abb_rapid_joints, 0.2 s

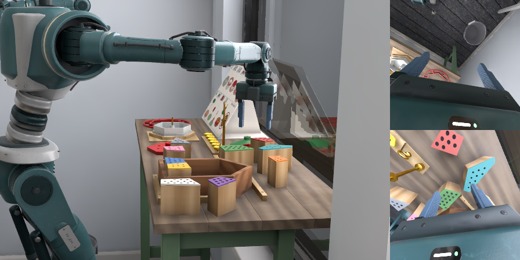R joints 88 49 -91 77 -90 87 -12, 542 -320 979, 0 2 -100, 65 -76 -1, 70. L joints 39 108 -30 112 107 -94 12, 305 484 1105, 0 0 -100, 0 100 0, 110. Torso joints 433. Base. Camera -463 -1706 1305, 49 85 -20, 87 -50 1
T_ROB_R: MoveAbsJ [88.2,49.0,-91.1,77.4,-89.6,86.5,-11.9], vmax, fine, tool0;
T_ROB_R: g_MoveTo 69.7;
T_ROB_L: MoveAbsJ [39.2,108.0,-30.4,111.8,106.7,-94.1,12.0], vmax, fine, tool0;
T_ROB_L: g_MoveTo 110.0;
Set_torso [433.0];
Set_base [0.0,0.0,0.0];

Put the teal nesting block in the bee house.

T_ROB_R: MoveAbsJ [88.0,46.0,-90.6,68.9,-89.8,87.0,4.0], vmax, fine, tool0;
T_ROB_R: g_MoveTo 70.2;
Set_base [-0.1,-0.2,0.0];
